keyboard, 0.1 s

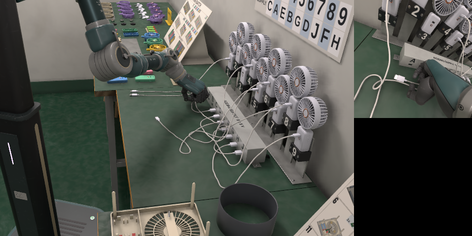R 102 659 1250, 9 99 14, 98 -7 -17, 6, tips 17 32 107, 18 62 108, 6 43 74, -10 40 66, -21 39 60. Base. Camera 1470, 2 51 86, 100 -4 0

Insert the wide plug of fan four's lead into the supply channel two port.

> d1 s2
